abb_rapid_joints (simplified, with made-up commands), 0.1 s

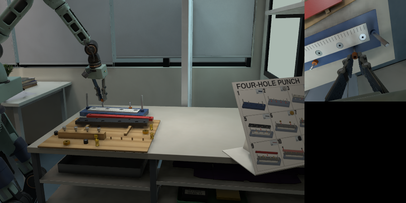R joints -4 37 12 110 11 24 117, 509 182 90, 11 24 -96, -92 40 0, 17. Torso joints 392. Base. Camera 684 -1317 439, 6 97 -25, 100 -7 -2
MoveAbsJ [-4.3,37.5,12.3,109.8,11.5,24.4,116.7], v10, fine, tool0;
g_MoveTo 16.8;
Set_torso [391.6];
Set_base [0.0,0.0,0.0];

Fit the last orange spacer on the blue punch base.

MoveAbsJ [-4.3,37.8,12.3,109.8,11.5,24.1,116.6], v20, fine, tool0;
g_MoveTo 0.2;
Set_base [-0.1,0.0,0.0];
